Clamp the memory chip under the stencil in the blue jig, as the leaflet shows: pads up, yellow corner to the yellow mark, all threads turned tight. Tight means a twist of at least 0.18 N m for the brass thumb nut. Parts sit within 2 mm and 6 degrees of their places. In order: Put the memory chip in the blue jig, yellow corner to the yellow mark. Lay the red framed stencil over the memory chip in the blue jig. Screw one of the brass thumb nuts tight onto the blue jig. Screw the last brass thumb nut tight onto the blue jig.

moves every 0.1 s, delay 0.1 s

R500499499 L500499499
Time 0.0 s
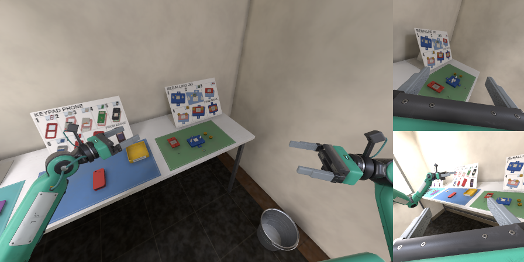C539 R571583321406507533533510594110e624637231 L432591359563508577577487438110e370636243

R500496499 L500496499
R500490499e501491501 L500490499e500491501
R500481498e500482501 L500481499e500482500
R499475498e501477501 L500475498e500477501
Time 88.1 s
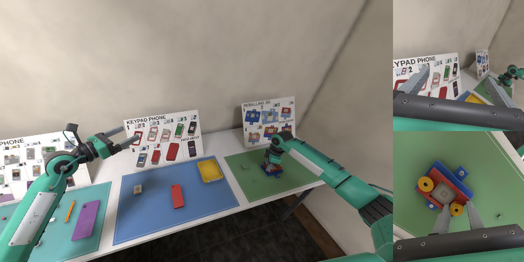C539 R598668374500600500475500403031e633609287 L432591359563508577577486438110e370635242

R500498499500439500500
R500499499500439500500
R500499499500440500500
R500499499500440500500
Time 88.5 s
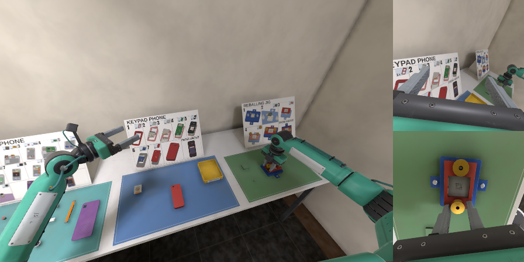C539 R598668374500600500560500420031e635605288 L432591359563508577577486438110e370635243

R500499499499444500500
R500498499500465500500
R500498499500487500500
hold
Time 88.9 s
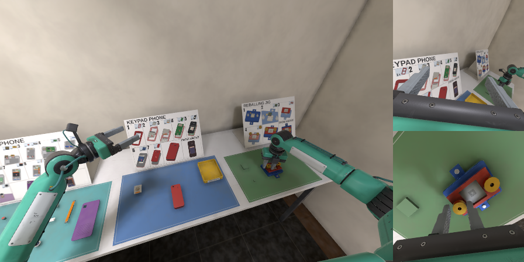C539 R598668374500600500598500481031e636602289 L432591359563508577577486438110e370635243

hold
R499499499500503500490
R499499499500509500500
R499499500501529500500
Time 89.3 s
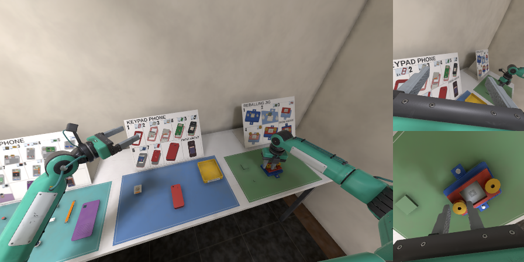C539 R598668373500600499598500482030e636602289 L432591359563508577577486438110e370635243

R497499501501548500500
R497499502501559500500
R498499502501561501496
R499499502501561501500
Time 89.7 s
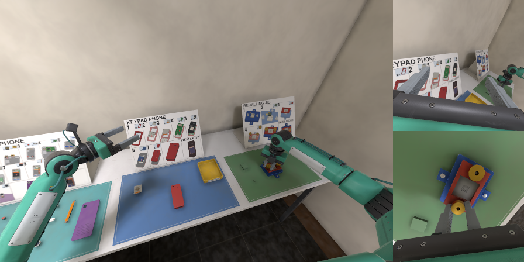C539 R598668374501600499571499430024e635605289 L432591359563508577577486438110e370635243

R499499502501561500500
R500499502501561499500
R501499502501561500500
R502499502501562500500
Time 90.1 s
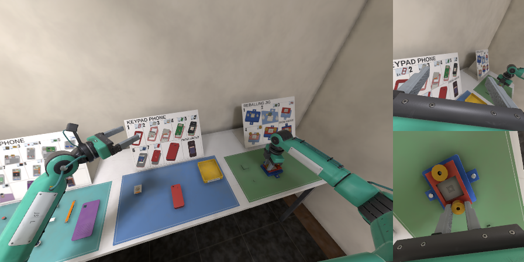C539 R598668375500600499492499400024e633609288 L432591359563508577577486438110e370635243

R502499501501562499500
R503499500501561499500e494509499
R503500499501560499500
R503500498501560499500
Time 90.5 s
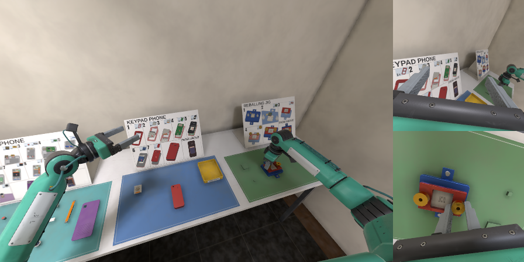C539 R599668375500600499417499444024e630613287 L432591359563508577577486438110e370635243

R503500497501561499500
R502500496500560500500
R502500495500560500500
R501500495500561500500
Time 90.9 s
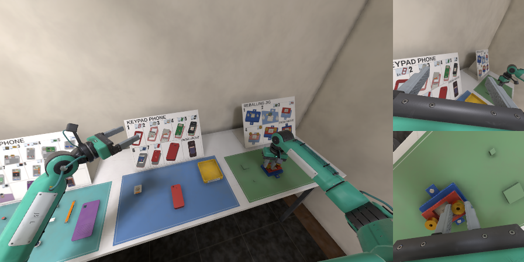C539 R600668375500600500404500528024e627619285 L432591359563508577577486438110e370635242

R500500494499561500500
R499500494499561500500
R498500493499561500500
R497500493500561500500
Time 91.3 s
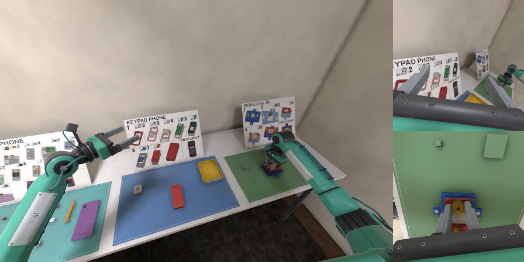C539 R600668374500600500461500592024e621626284 L432591359563508577577486438110e370635242

R496500494500561500500
R496500494499560500500e475518501
R495500494499556501500e476516502
R495500495499535501500
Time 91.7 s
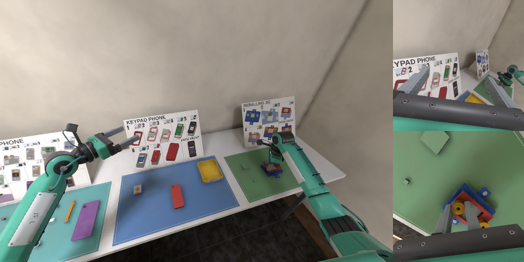C539 R600668374501600501547499588024e612634283 L432591359563508577577487438110e370635242

R496500495499513501500
hold
hold
R499498499500500500500
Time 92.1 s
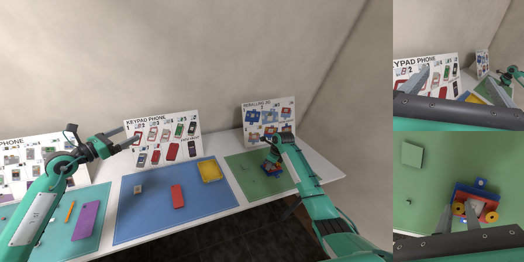C539 R600668374500600501573499569024e608637283 L432591359563508577577486438110e370635242

hold
hold
hold
R500499499500500500500
hold
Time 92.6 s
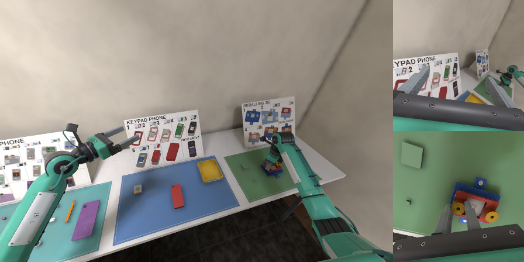C539 R600668374500600501573499568024e608637284 L432591359563508577577486438110e370635242

hold
hold
R499499499500499500510
R497500498500497500507
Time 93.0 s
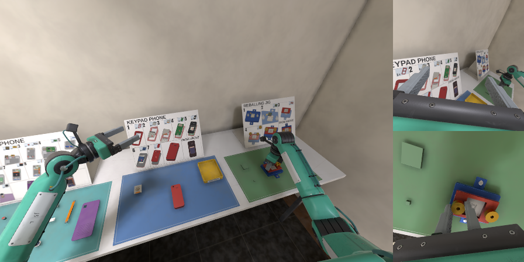C539 R600668374500600501573499568025e608637284 L432591359563508577577486438110e370636243

R496500496499490500500
R497499497499471500500
R498499499500451500500
R496499498499441501500
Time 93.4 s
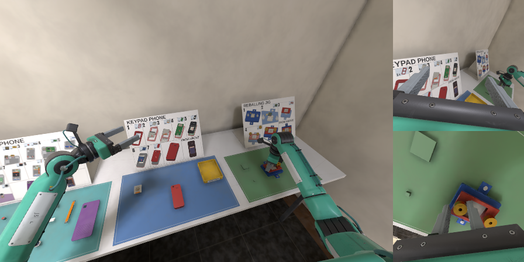C539 R599668373501600500550500587032e610635283 L432591359563508577577486438110e370636242

R496498498499439501500
R497498498499440501500
R499499498500439501500e521479503
R500499499500439501500
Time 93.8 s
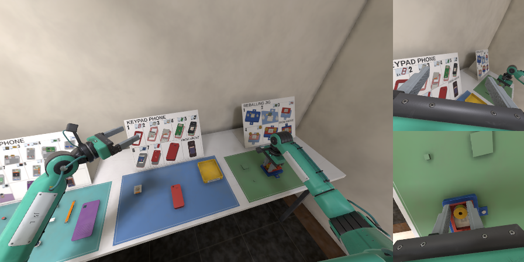C539 R598668373500600500465501594031e619628284 L432591359563508577577486438110e370636242

R501499500500439501500
R500499500500440500500
R500498500500440500500
R500498499499441500500
